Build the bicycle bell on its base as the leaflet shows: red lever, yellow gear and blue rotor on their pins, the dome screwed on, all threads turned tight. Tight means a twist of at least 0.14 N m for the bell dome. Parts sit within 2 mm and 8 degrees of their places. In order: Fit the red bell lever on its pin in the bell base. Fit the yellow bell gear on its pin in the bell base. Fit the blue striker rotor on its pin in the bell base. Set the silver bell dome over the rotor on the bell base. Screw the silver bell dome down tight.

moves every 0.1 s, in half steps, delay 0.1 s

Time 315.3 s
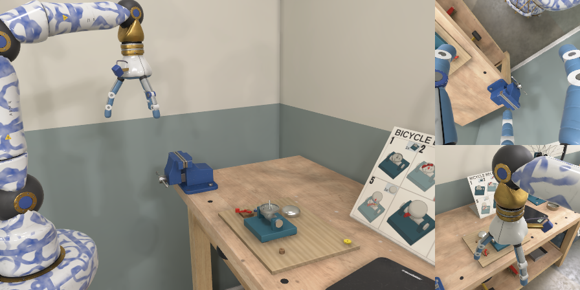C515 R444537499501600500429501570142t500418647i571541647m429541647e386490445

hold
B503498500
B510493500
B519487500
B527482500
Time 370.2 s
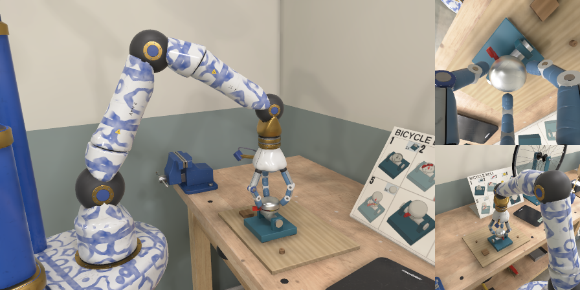C515 R532599482500600500580500560060t500462646i533519647m467519646e462498465

R500500500500396500500
R500500500500394500500
R500500500500394500500
R500500500500394500500
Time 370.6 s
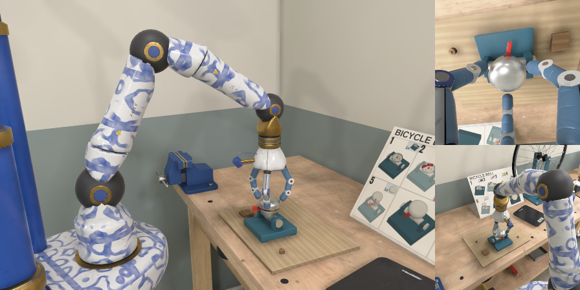C515 R532599482500600500518500598061t500461646i533519647m467519646e463498463

R500500500502394499500
R500500500502392499500
R498498501500394500500
R498500501500394500500
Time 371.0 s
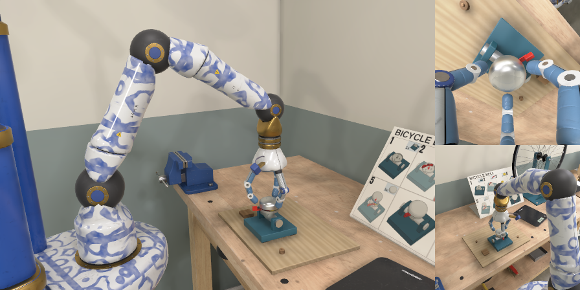C515 R532599482500600500443500582061t500461646i533519647m467519646e464498460

R500500500500392500500
R500500500502394499500
R500500500502392499500
R499500498502400499500t500502500i498499500m502499500
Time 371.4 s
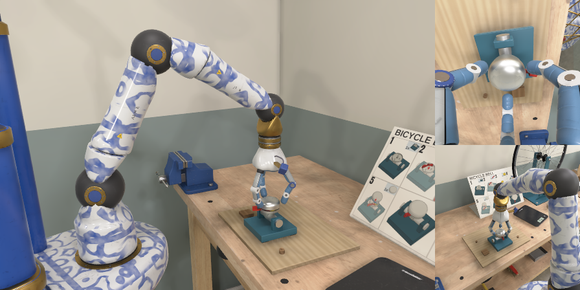C515 R532599482500600500400500506061t500461646i533519647m467519646e465499456

R502500499500438500500t500504500i496498500m504498500
R500502500500476500500t500504500i496498500
R500504500t500504500i496498500m504497500
R500504500500508500500t500504500i496498500m504497500
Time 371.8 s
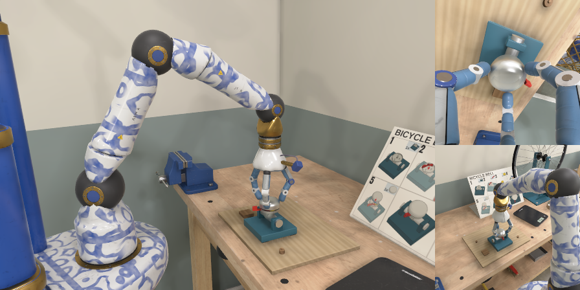C515 R532599482500600500402500478053t500465646i530517646m470517646e466499455

R500504500500548500500t500499500i499499500m504498500
R500502500500590500500t500502499i497498499m503498499
R500502500500610500500t500506499i492496498m507495498
R500502500498612501500t500510497i488494496m510493496
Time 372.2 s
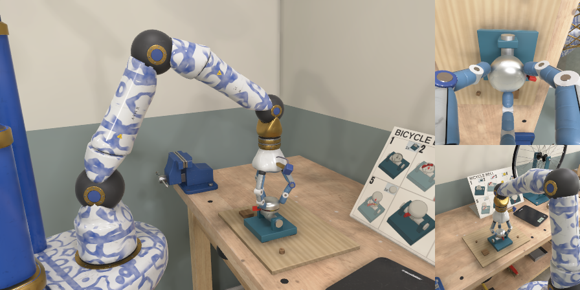C515 R532599482500600500402500522051t500465646i529516646m472517647e465499456

R500502500498614501500
R500502500498614501500t500508498
R499502498500616500500
R499502498500614500500
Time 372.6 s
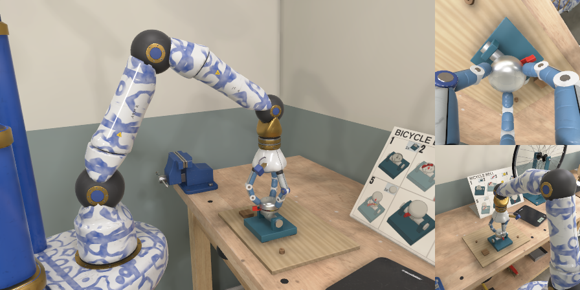C515 R532599482500600500450500587049t500467646i528516646m472516646e464498460

R500502500498614501500
R500502500499614503500
R499502498501612502500
R499502498500612500500
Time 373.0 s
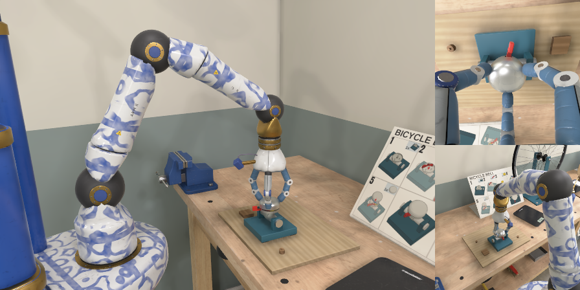C515 R532599482500600500531500595049t500467646i528516646m472517646e463498463

R499502498498614501500
R499502498498614501500
R499502498500614500500
R499502498500614500500
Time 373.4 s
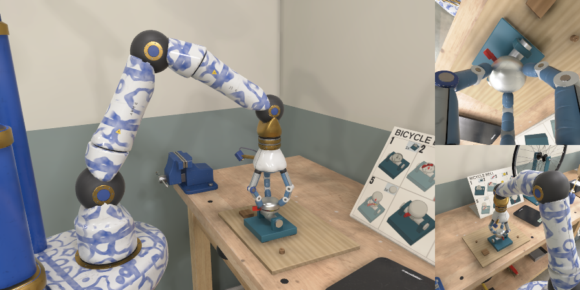C515 R532599482500600500591500541049t500467646i528516646m472517646e462498466

R499502498501614502500m510492497
R500502500501614502500
R500502500498614501500
R498502501498614501500
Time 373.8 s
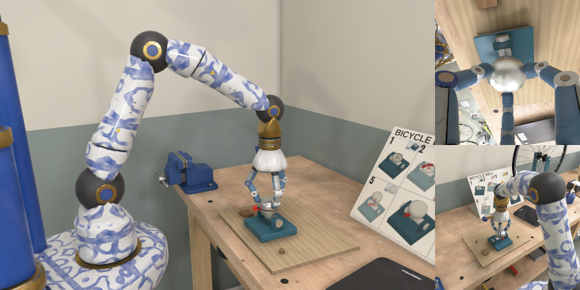C515 R532599482500600500592500460049t500467646i528516646m472517646e462499469

R498502501500616500500
R499502498500614500500
R500502500500614500500
R500502500500614500500
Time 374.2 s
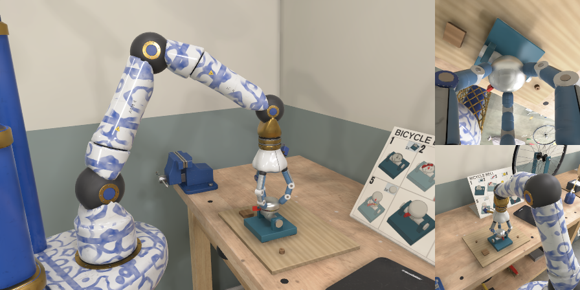C515 R532599482500600500531500405049t500467646i528516646m473516646e461499473

R500502500500614500500
R500502500500612500500
R500502500498614501500
R500502500498614501500
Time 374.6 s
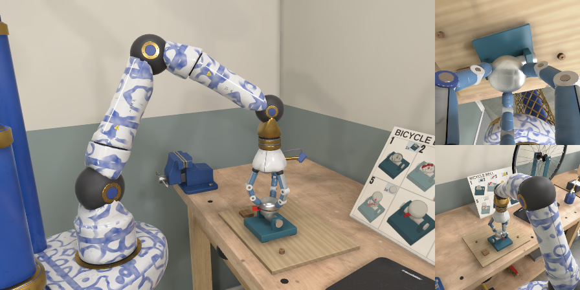C515 R532599482500600500451500413049t500467646i528516646m472516646e460500477

R500502500500614500500i489496497m509492497
R500502500499606498500
R501502502500568500500
R503502501500524500500
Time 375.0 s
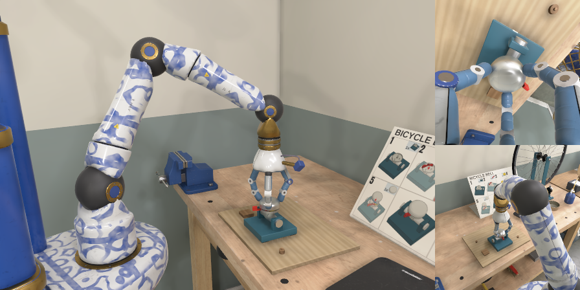C515 R532600482500600500404500473049t500466646i527516646m471515646e459502483

hold
Ri491494497m511493496
Rt500506498i493495498m508495497
R500498500t500502499i498498499m503498499
R500496500t500499500i500501500m499500500
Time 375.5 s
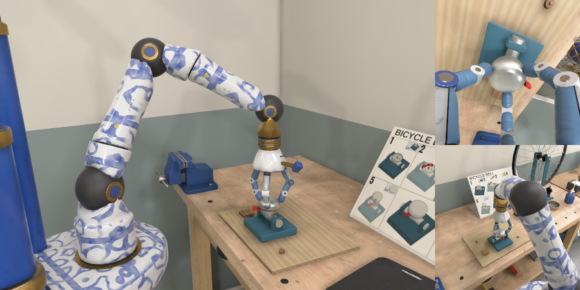C515 R532600482500600500403500477049t500467646i527517646m471516646e459502484

R500494500t500499500i501501500
R502494499500492500500t500498500i501501500m498501500
R500496500500454500500t500497500i502501500m498501500
R500500500500412500500i504502500m497502500
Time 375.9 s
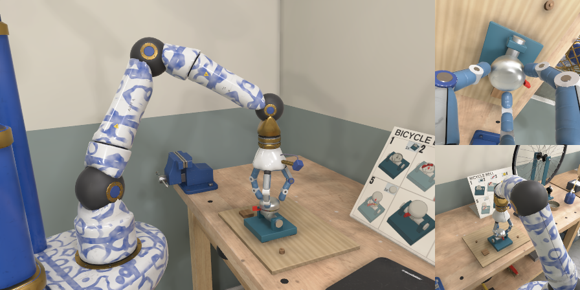C515 R532599482500600500404500471053t500465646i528518646m470516646e458502483

R500500500500392500500i504501500m498502500
R500500500500388500500t500499500
R500500500500386500500
R500500500500386500500
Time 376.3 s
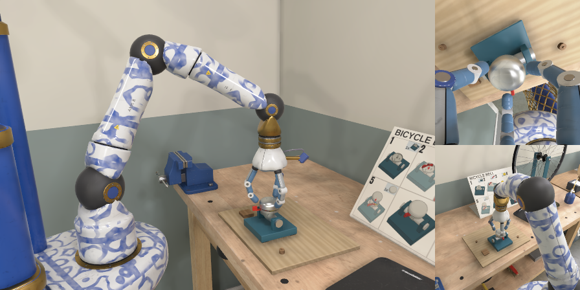C515 R532599482500600500453500412059t500462646i532519646m467518646e459500478

R500498500500388500500
R498500501500388500500
R498500501500390500500
R500500500503388501500
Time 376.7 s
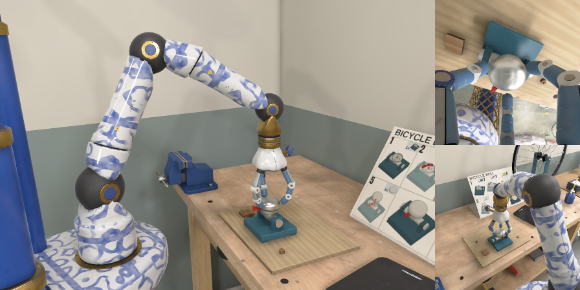C515 R532599482500600499543499410059t500462646i533519646m467519646e460499473

R502500499503386501500
R500500500500388500500
R500500500500386500500
R500500500500388500500
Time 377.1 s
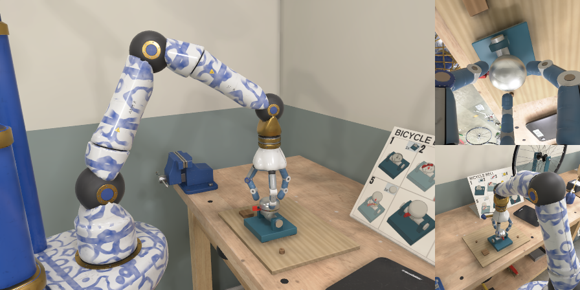C515 R532599482500600500593500462059t500462646i533519646m467519646e461499470

R500500500500386500500
R500500500500388500500
R500498500500388500500
R500498500500388500500
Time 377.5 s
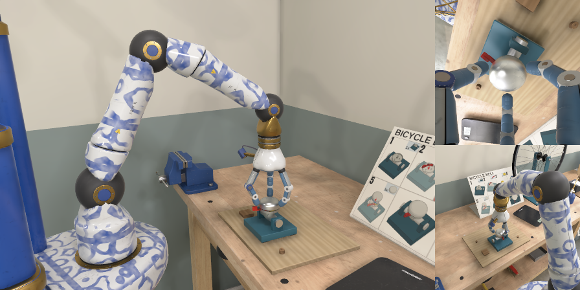C515 R532599482500600500590500543059t500462646i533519646m467519646e462498467

R500500500501388502500
R500500500501386502500
R500500500502388499500
R500500500502388499500
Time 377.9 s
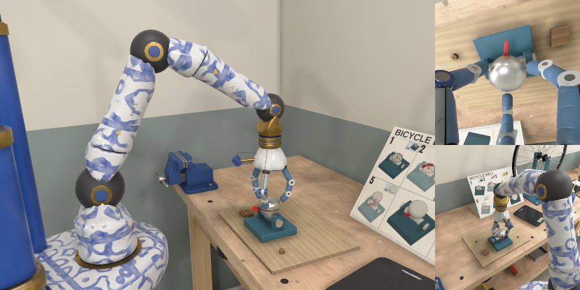C515 R532599482500600500528500596059t500462646i533519646m467519646e463498463

R499500498500388500500
R500500500500388500500
R500498500502388499500
R500498500502388499500
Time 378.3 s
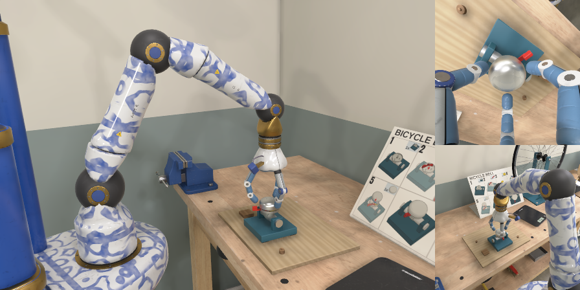C515 R532599482500600500439500580059t500462646i533519646m467519646e464498459

R500500500500388500500
R500500500500388500500
R500500500502386499500
R500500500502394499500t500502500i498499500m502499500
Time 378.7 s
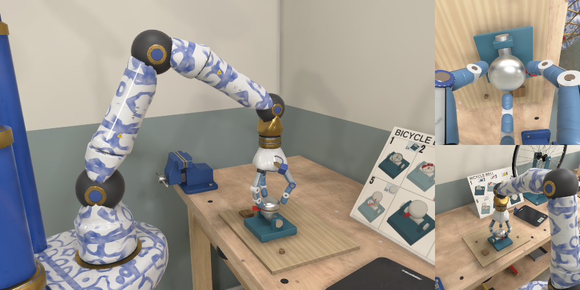C515 R532598482499600500402499519059t500462646i533519646m467519646e465499457

R500502500502432499500t500504500i496498500m504498500
R500504500t500504500
R498504501500498500500t500504500i496498500m504498500
R498504501500508500500t500504500i496498500m504498500
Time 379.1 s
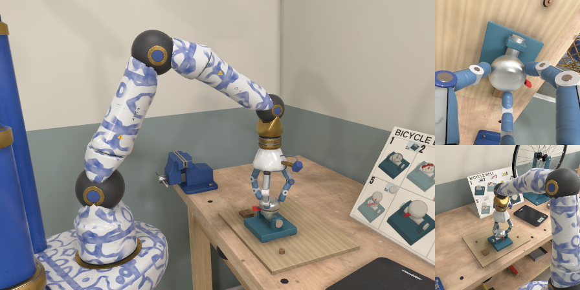C515 R532599482500600500402500479052t500466646i529517646m471517646e466499455

R500502500500546500500t500499500i501500500m504498500
R499502498498588501500t500502499i497498499m503498499
R499502498498610501500t500506499i492496498m506496498
R500502500498614501500t500510497i488494496m510493496
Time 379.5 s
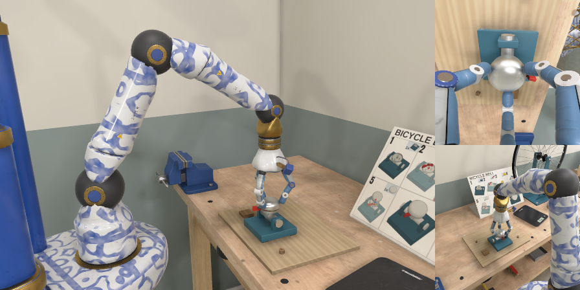C515 R532599482500600500405500531050t500466646i529516646m472516646e465499457

R500502500500614500500
R500502500500614500500t500508498i491495497m509494497
R499502498498616501500t500505499i495497499m505496499
R499502498498614501500
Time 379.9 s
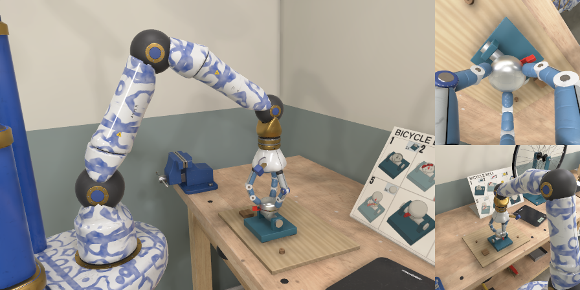C515 R532599482500600500459500591049t500467646i527516646m472516646e464498461

R500502500500614500500
R499502498501614502500
R499502498499616503500
R500502500498612501500m507495498
